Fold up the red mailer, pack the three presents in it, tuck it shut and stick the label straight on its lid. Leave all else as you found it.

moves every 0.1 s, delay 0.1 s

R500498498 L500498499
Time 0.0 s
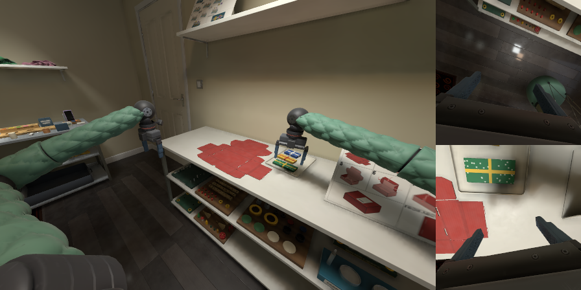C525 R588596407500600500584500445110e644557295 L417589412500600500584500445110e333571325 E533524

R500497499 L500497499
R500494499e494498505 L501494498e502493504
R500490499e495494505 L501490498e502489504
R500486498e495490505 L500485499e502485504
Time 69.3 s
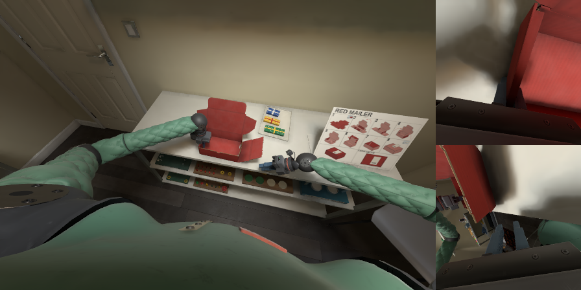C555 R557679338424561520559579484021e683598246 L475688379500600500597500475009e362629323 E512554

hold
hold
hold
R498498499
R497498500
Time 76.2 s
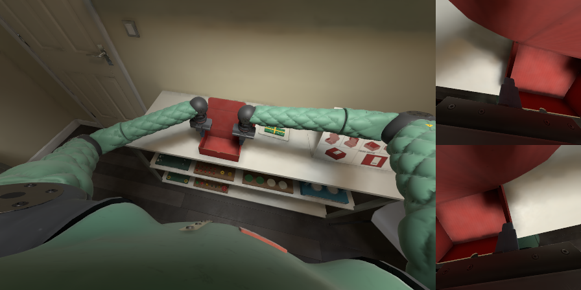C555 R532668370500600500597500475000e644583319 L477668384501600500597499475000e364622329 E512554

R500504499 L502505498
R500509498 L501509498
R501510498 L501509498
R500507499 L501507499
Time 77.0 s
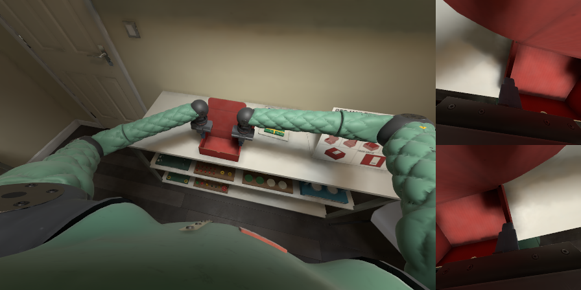C554 R532672371500600500597500475000e643586321 L478672385501600501597499475000e365624330 E512554

R502511499
hold
R503508498 L499508499
R507491494500499500500 L495492497
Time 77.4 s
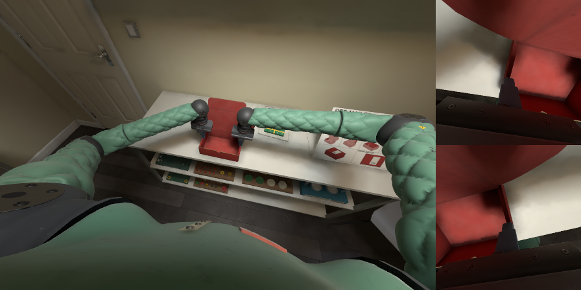C554 R532672372500600500597500475000e643586321 L478672386501600500597499475000e365624331 E512554

R514474488500496500500e516484492 L490475494500502500510
R529469484500488500500e527475484 L488471494503511497508
R543478482500481500500e534478474 L488479493506520493510
R549488487500477500500e533483471 L487488494508525491500
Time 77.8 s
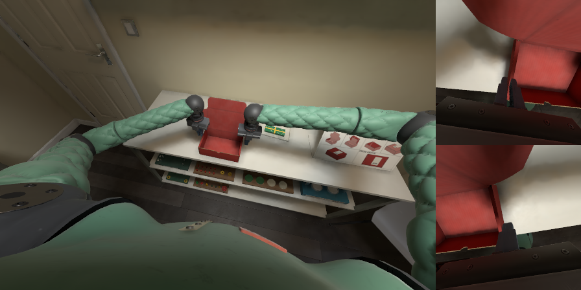C555 R541663365500600500599500487000e650579314 L474664382504600502593497464006e360620327 E512554

R547492496500476500510e527484475 L488492497508526491509
R544495510500477500509e520485481 L487495499507526491500
R537498522500479500518 L487495499506525491505
R531499535500481500500 L487494499507525491500
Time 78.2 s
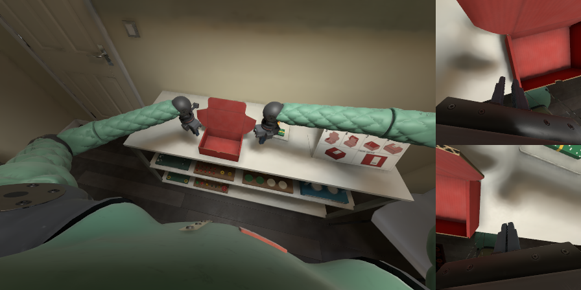C555 R560660368500600501598500521009e663572304 L468661382520598509572492431020e346611321 E512554

R527500543500481499520 L487494497507526491505
R525499547500481499500e490494514 L488493495507526491500
R526499547500481500510e488496515 L488492495507525491505
R525499547500481500500e486500516 L488493495507525491500
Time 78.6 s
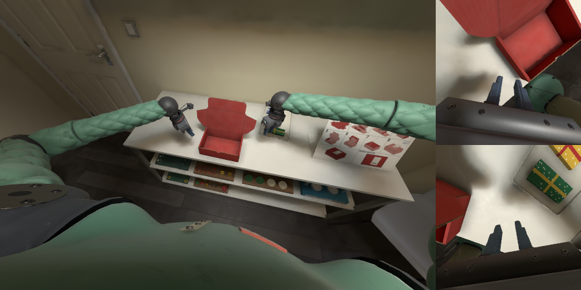C555 R572660386500600500588500548037e663569305 L462658381536593508540493409030e336602312 E512554

R525500548501481500510e484501518 L487493495507526491505
R525500549501481500500e481501521 L487493495507526491500
R525499548501481500510 L487492495507525491505
R525499548501481500500 L487492495507525491500
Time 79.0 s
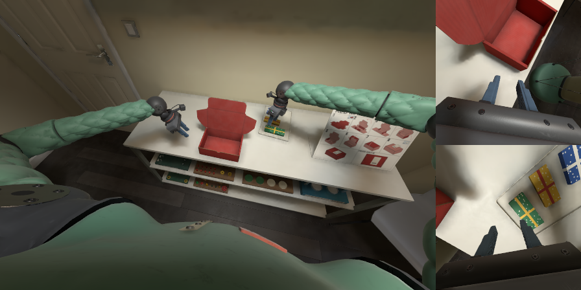C555 R583661407500600499571500571057e658567311 L457656379550587501502500400040e328594306 E512554

R525499547501481499510 L487493495507524491500
R525500547501482499500e472505525 L493496496505515494500
R523500544500483500500e470506525 L497498497502506498500
R514499527500489500500e478505517 L501498498
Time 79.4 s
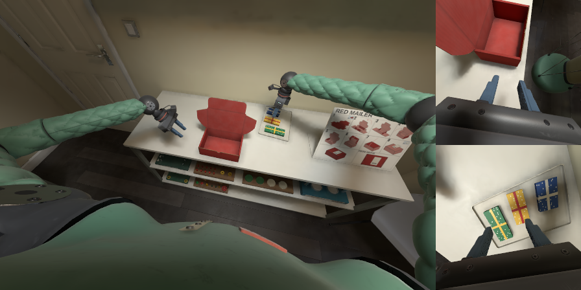C555 R594661428500600500549500587068e650569318 L452654378558581493475509403040e325589301 E512554

R505499508
hold
hold
hold
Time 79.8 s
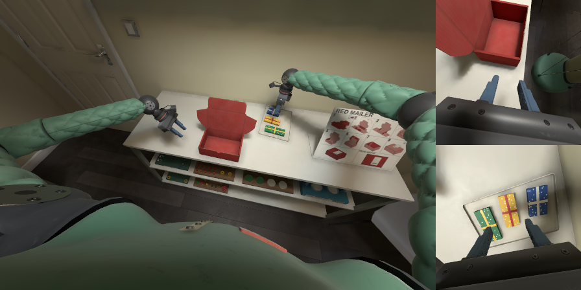C555 R596661433500600499543500590068e646568321 L452654377558581492475509404040e325589301 E512554

hold
R501500499 L500500500
R502500498
R502499498
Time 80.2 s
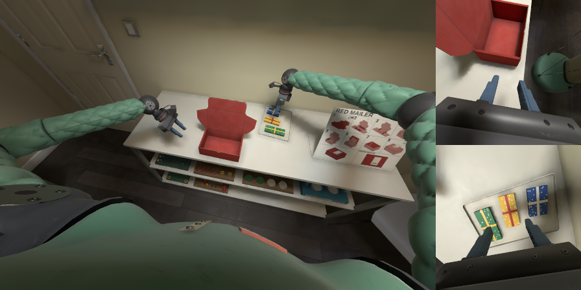C555 R596661433500600500543500590068e646569322 L452654378558581492475509404040e325589301 E512554

hold
hold
R501519500501499500497
R501539502
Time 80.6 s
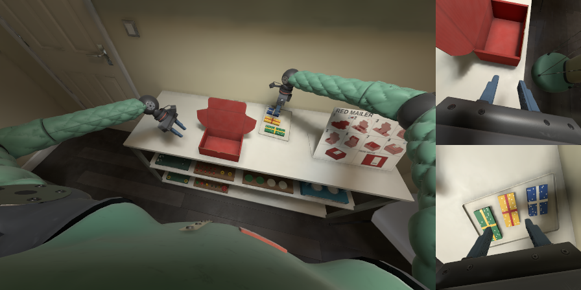C555 R596662433500600500543500590068e647569321 L452654378558581492475509404040e325589301 E512554

R501547502
R500541502501499500500e479525510
R501535500e480522510
R501526499e482519509
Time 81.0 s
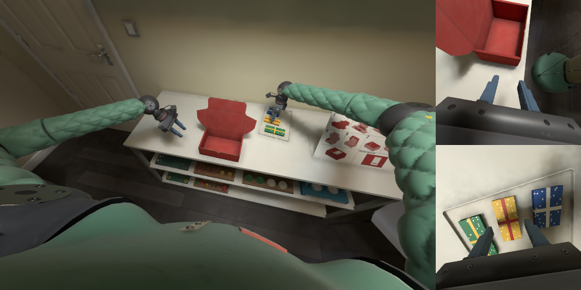C555 R597681434500600500541500591065e642579323 L452654378558581492475509404040e325589301 E512554

R500514498
R501504498
R501499499
R501499499500500500496
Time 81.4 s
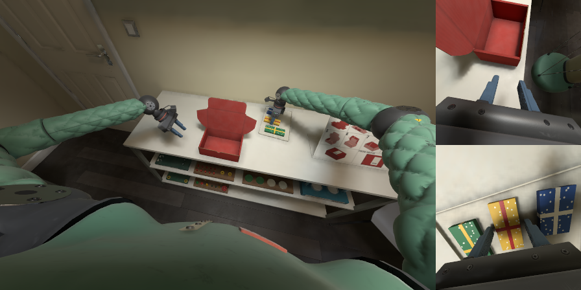C555 R597687434500600501541499591065e639582324 L452654378558581492475509404040e325589301 E512554

hold
R501498499500500500496
hold
R500498499500500500496
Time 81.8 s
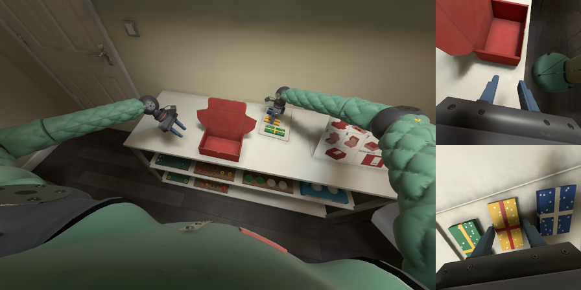C555 R597687434500600501541499591058e639582324 L452654378558581492475509404040e325589301 E512554

hold
R501499499500500500496
hold
R501499498500500500496
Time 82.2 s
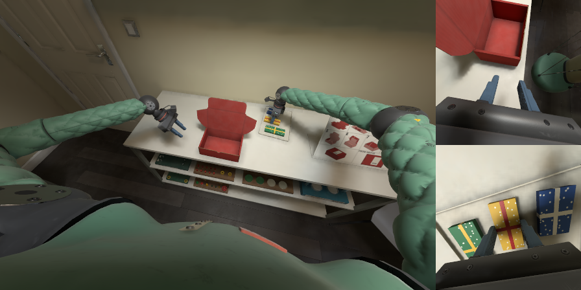C555 R597687434500600500541500591050e639582324 L452654378558581492475509404040e325589301 E512554

R500498498
R500498499500500500496
hold
hold
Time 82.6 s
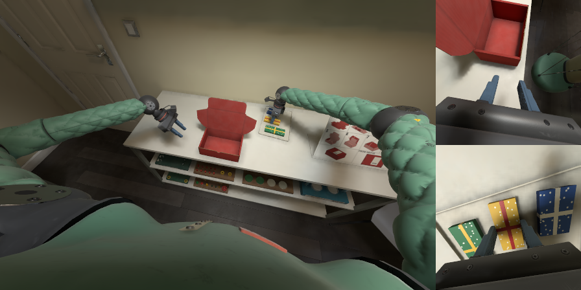C555 R596687434500600500541500591049e639583324 L452654378558581492475509404040e325589301 E512554

hold
hold
R501498498
hold
hold
R501498499
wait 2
R501475498
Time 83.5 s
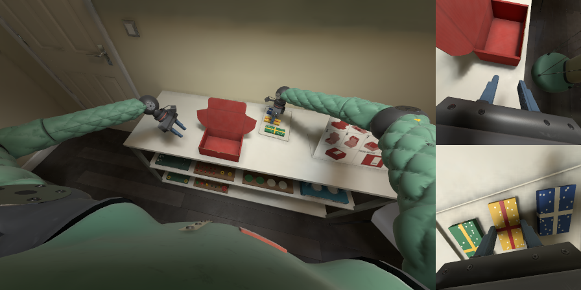C555 R597687434500600500541500591049e639582324 L452654378558581492475509404040e325589301 E512554

R500453497
R499442494501501501500e510475500
R494449487500503501500e510475498
R486465472500509500500
